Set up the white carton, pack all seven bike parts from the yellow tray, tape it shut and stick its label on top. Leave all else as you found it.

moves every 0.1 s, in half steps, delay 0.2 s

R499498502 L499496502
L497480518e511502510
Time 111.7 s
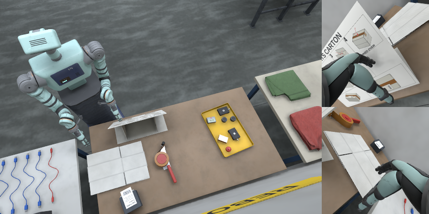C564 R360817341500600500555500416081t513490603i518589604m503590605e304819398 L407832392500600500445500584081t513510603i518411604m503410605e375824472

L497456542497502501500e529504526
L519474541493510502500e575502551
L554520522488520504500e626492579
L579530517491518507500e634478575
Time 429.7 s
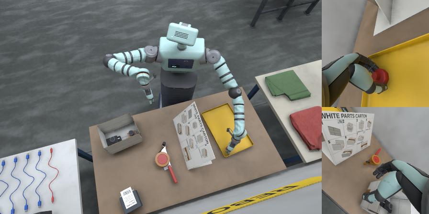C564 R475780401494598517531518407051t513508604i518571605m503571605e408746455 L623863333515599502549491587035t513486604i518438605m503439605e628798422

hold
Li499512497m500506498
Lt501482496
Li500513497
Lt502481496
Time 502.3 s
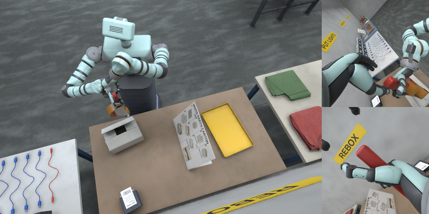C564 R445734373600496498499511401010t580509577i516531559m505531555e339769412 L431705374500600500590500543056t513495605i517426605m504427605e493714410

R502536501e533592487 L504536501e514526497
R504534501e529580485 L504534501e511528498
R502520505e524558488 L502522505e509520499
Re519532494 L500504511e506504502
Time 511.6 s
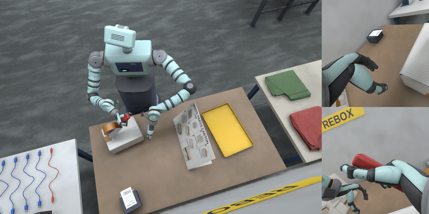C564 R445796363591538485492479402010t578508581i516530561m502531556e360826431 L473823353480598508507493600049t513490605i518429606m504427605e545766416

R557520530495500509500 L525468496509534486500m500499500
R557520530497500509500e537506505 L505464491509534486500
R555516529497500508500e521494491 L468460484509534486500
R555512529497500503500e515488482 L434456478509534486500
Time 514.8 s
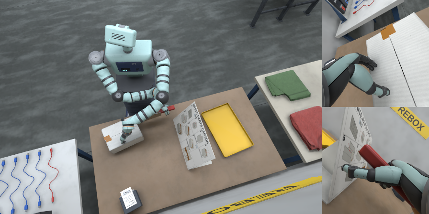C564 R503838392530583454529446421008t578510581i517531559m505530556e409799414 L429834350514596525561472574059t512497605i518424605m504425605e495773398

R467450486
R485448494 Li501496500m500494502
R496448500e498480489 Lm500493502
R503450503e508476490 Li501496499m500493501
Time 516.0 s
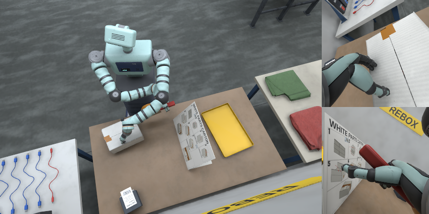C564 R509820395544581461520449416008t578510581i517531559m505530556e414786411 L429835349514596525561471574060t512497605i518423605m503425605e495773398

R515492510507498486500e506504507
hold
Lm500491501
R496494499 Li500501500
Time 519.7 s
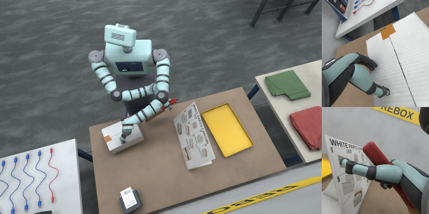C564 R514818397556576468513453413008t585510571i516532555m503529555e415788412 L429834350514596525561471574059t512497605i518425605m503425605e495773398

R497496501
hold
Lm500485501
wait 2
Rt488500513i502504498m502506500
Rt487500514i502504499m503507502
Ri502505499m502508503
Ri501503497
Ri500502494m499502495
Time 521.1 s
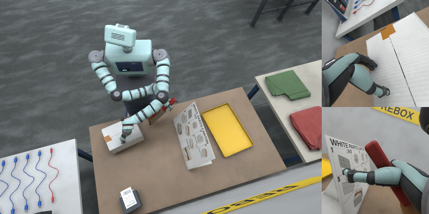C564 R514819397556576468513453413013t573508584i518534558m506533560e415788412 L429834350514596525561471574059t512497605i518425605m503425605e495773398

L503464503t500506500i500493500m500478499
L506416502503496499500t500509500i500491500m500473498
L508390501495492502500m500493499
R493488506 L514384503490490505500m500509501e534430500
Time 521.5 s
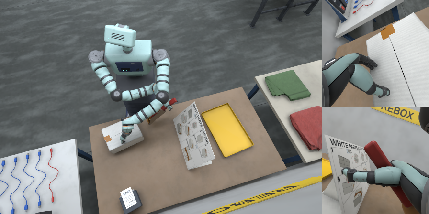C564 R514819397556576468513453413013t574507584i517533558m506533560e415788412 L429829350515595526560471574073t512500605i518421606m503408605e497768398

R466462511506504500500e476484478 L516384502489488507500m500513501e534432506
R438434511513506499500e450480467 L515388501488486508500m500509501e531440509
R426422509516508497500e443488470 L513390499486488508500m500504500
R424420508518508498500e445496475 L515392499487488506500
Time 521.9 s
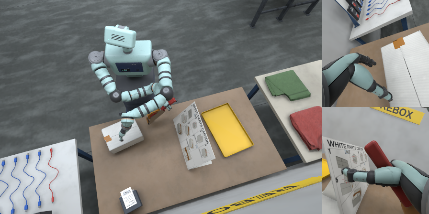C564 R511815398557576469512455411013t574507584i517533558m506533560e412787410 L432808349509597520556478580080t512506605i518416605m503411605e503756398

R424420504517508500500e447498481 L520392503489486507500
R423424499518508498500e447498482 L525390507488486508500
R420428496517508495500e442496483 L529392509486484510500
R419432489515508495500e440496484 L534396513485484512500
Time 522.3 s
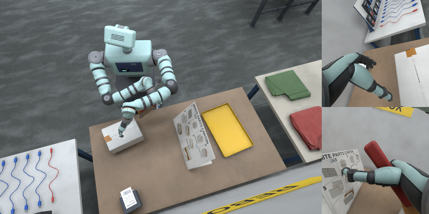C564 R493797399559577477504469405013t574507584i517533558m506533560e397786403 L437780348501600510547491588078t512506605i518416605m503415605e512739403

R418434480515508495500e437490485 L537396516485484512500
R415440475515508495500e430488487 L540400519487482512500
R414446468515508495500e424488491 L547412528486480514500
R415452460515508495500e419490495 L558426539486476516500
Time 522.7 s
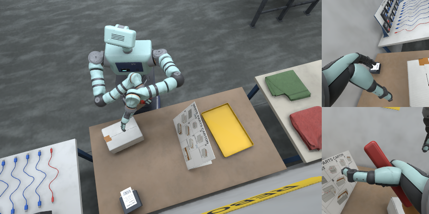C564 R475783395564575483497481402013t574507584i517533558m506533560e383785400 L444757351491600497535506593078t512506605i518416605m503415605e521729411

R415458453512506492500e413498504 L565450548487474519500
R417464448510506491500e413508510 L565476554490472520500
R417472442508506490500e421514518 L554512556494470521500
R416476439508506490500e426518522 L538548553499470521500
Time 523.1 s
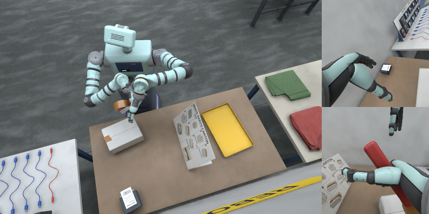C564 R457773385569571488492491401014t574507584i517533558m506533560e365785401 L457744359480597484515520597078t512506605i518416605m503415605e537724423

R417482437509506488500e426512526 L512574543503470516500
R420486434507506488500e432512528 L488590532506472513500
R419490431503504486500e445522533 L468596522508476514500
R421494432501504485500e456530533 L457598514508478512500
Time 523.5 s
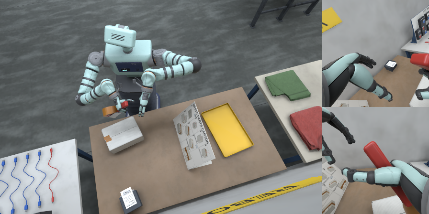C564 R439769371576564490487499401014t574507584i517533557m505533559e349789407 L463756369470592476489522597078t512506605i518416605m503415605e543727427

R422498435501504485500e465530532 L449594506509480510500
R422500435501504485500e472528528 L444590503510480508500
R421502437501502481500e479530527 L439586499508480507500
R418506440498502478500e485534529 L436584495509482505500
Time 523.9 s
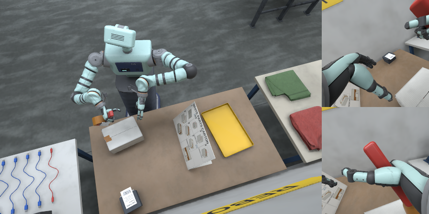C564 R422768355584553489485503401014t574507584i517533557m505533559e341796414 L453778371466591477472514595078t512506605i518416605m503415605e532731415

R415508443496502477500 L436582493509484505500
R416508450494502476500 L440584495506484507500
R417510459493500474500 L460594498505490504500
R419512470491500471500 L483592500501496503500e476594474
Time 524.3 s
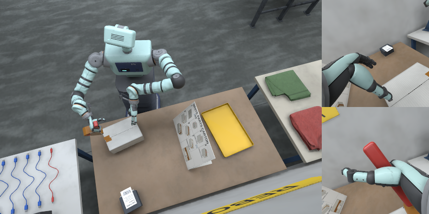C564 R403770341593536488486504401014t574507584i517533557m505533559e338802420 L439797369466591478459506591078t512506605i518416605m503415605e513740403

R428514482490498469500 L499556504e501578485
R440524489490498471500 L505516504
R467552498494500483500
R493576506m500503497
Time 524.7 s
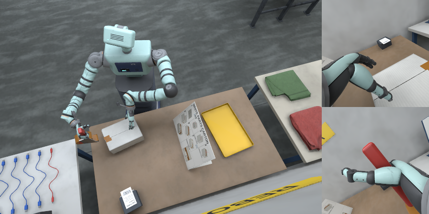C564 R385773334599511488488501401014t574507584i517533557m505533558e340810425 L434813368465591478455504589078t512506605i518416605m503415605e510753400

R505552508
Rm499503496
hold
hold
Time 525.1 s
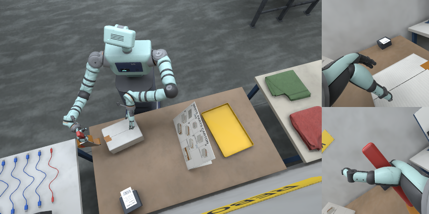C564 R383786334599505488488500401014t574507584i517533557m505533558e343817430 L434813368465591478455504589078t512506605i518416605m503415605e510753400

hold
hold
R503494503 L501498503
R507492505 L502498501
hold
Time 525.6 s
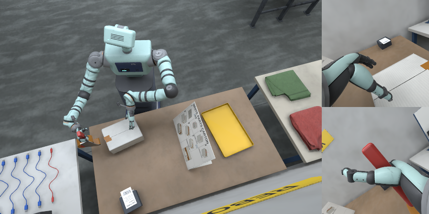C564 R383786334599505488488500401014t574507584i517533557m504533558e343816429 L434813368465591478455504589078t512506605i518416605m503415605e510753400

hold
R503494503499500502500
hold
R503498503 L501502503
R508522503 L503538503e501542496
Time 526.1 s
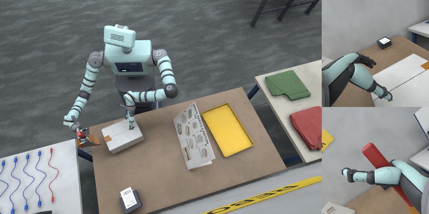C564 R383785334599505488488500401014t574507584i517533557m504533558e343817429 L434813368465591478455504589078t512506605i518416605m503415605e510753400

R515548501 L503578503e500580496
R522548504 L504590501e500592500
R527536508 L503580503e504594508
R527520512 L502560505e506584513
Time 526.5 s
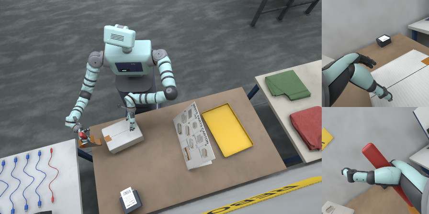C564 R385793334599505488488500401014t574507584i517533557m504533558e346821432 L434825368465591478455504589078t512506605i518416605m503415605e510767399

R528508517502500501500 L502542505e506566513
R532498518504500495500 L503522503e504538508
R535490515507500486500 Le503516503
R529488509513500477500e528516504 L499508502
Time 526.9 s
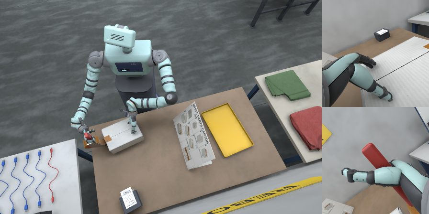C564 R391797337599504488488501401014t574507584i517533557m504533558e349824434 L435837368465591477455505589078t513506605i518416605m504415605e511780401

R524488505515500471500e528514504 L499508502m498501501
R516486504516500470500 L499508502502500501500m498501501
R508484503515502471500
R508482503510502480500
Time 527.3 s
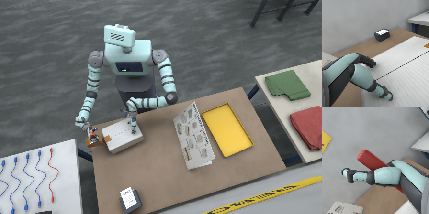C564 R396795338599489488489511401014t573507584i516532558m504534557e354827435 L435837368465591477455505589078t513506605i518416605m505415604e512781402

R515478506505502491500 Lt499500499
R530474511502502501500 Lm498501502
R542472518500504506500
R552472521496504511500 Lt499500500
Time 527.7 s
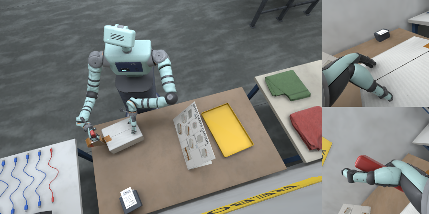C564 R397792339598484489491513401013t573507584i515531560m503534558e353826435 L435837368465591478456505589078t513506604i518416605m504415604e512781402

R556476523495502513500
R554480522497502514500
R550482521498504512500 Lm498502501
R550484521496504511500
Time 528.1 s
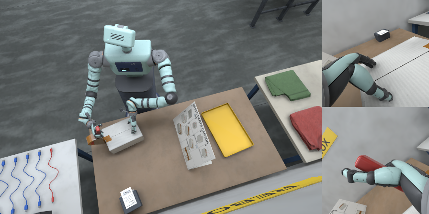C564 R407788344599499489489504401013t573507584i515531560m503534558e353825434 L435837368465591477455506589078t513506604i518416605m504415605e511781402

R549488523496502511500
R549492523497502509500e532512501 Lt499499500
R550496521500504506500e537516503
R547500517500504504500e532516506
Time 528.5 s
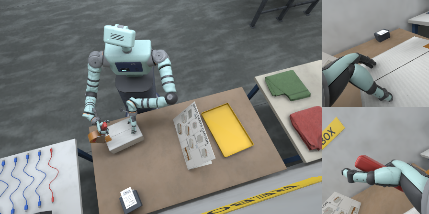C564 R416787348598514489490494401013t573507584i515531560m503534558e355825433 L435837368466591477455506589079t513507604i518416605m504415605e511781402

R544504519500502500500e531516507 Lt499499501
R546508519503502497500e534518513
R544510519503502497500e535520515
R542512518e537520516 Lt498500500
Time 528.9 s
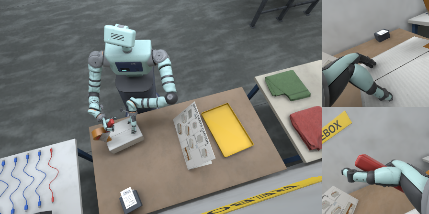C564 R425787352597523487490489401013t574507584i515531560m503534558e360827433 L435837368465591477456505589078t513506604i518416605m504415605e511781402

R537510516503502492500e532518516 Lm497503502
R523506508 Lt497500500
R510504502
R504504500506500489500 Lm496503501
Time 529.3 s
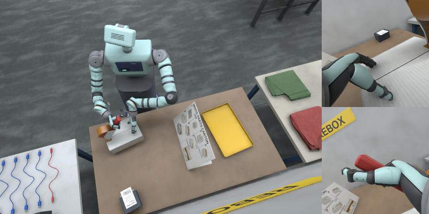C564 R432789356596526486489487401013t574507584i516531560m504534558e364829434 L435837368465591477456506589078t514505605i518416605m504415605e511781402

hold
Lt497501500
L504506500t498499500i500502500m498503500
R506506502 L521486489507506498500t499496500i500505500m499507500e531504507
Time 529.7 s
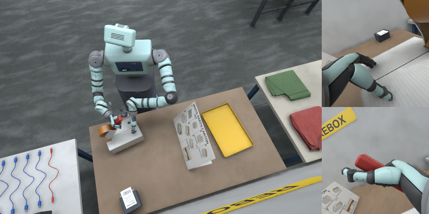C564 R434789356596526486489487401013t574507584i516531560m504534558e365828434 L435837368465591477456506589078t513506605i518416605m504415606e511781402

R513508505503500491500 L543462476508514495500t500496500m499504500e558484511
R517510506503500492500 L568456461509524493500t501497500i500504500m501504500
R516508508503502492500e505508515 L584468452510530491500t501497500i500504500m501504500
R515508510e500506513 L590476452508532490500t500497500
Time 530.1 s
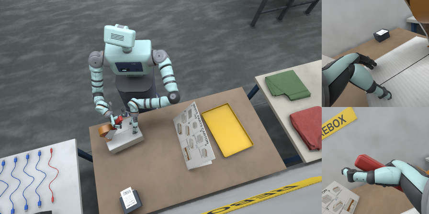C564 R435789357595527487490487401013t574507584i516531560m504534558e366829434 L441832364467593483463504593069t512502605i518421605m503420606e522777404

R515508510503500491500e500506511 L591476455509534488500t500497500
R523512513502500494500e510510512 L581476466509534486500t500497500
R534516517501500496500e515510512 L570474477509534486500t500491500i499507500m500504499
R545518521501500498500e515510512 L564472488509534486500t500501500i499500500m500501500
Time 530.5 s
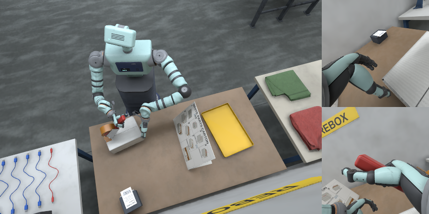C564 R439790359594530486490485402013t574507584i516531560m504534558e365829434 L462827354472596498487499599062t513499605i518424605m504424606e538767411

R556522527500500500500e518510509 L559470496509536488500t500497500i500503500m500502500
R562524529500500500500e515508506 L551470500509536488500t500503499i500497499m500499500
R558524528498500499500e510504502 L543472499509532486500i500498500
R536516518501500496500e507504505 L523480500505520491500
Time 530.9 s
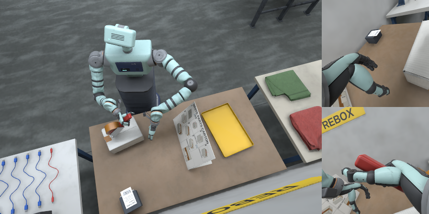C564 R449794363592537485492481402013t574507584i515531560m504534558e368828433 L476822353482598510513492599056t513495605i517427606m504426605e545759416

R512508509e505508510 L506492502501508496500t500501500
R501504503e501510513 L497496501501502498500
Re501510513 L497498501
hold
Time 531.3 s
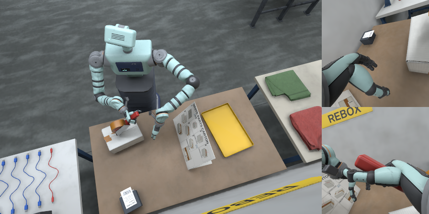C564 R456797367590541484493478403013t574507584i515531560m504534558e369828432 L481819353489598515525488596060t513497604i517424606m504425605e546757417

hold
hold
L497498501
L496500500
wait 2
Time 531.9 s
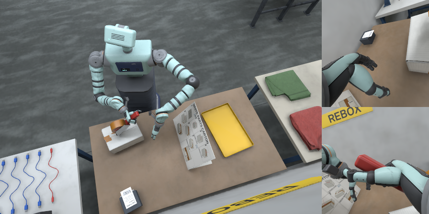C564 R456797367590541484493478403013t574507584i516531560m504534558e369828431 L481819352489598516525488596060t513497604i517424606m504425605e545757417

hold
R497506501500502496500
R496508500497500503500
R485500499496498499500
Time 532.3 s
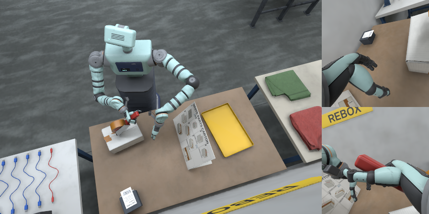C564 R456797367589543483493476403013t574508584i516531560m504534558e369828431 L481819352489598516525487596060t513497604i517424606m504425605e545757417

R472490496497496490500
R457484495499492485500e449492505 L497496501
R444482490499492480500e437486504
R436482483501494481500e434484505
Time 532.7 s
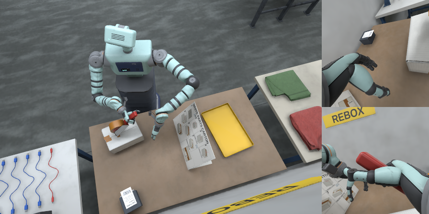C564 R451795366590542485497473404012t574509584i516531559m504534558e362826431 L481819352489598516525487596060t513497604i517424606m504425605e545757417

R436482478503496482500t499502502e436480506
R442484478505498481500t498503502e449482506
R454488481507498481500m500503496e461488507
R471494487509498482500e479498509
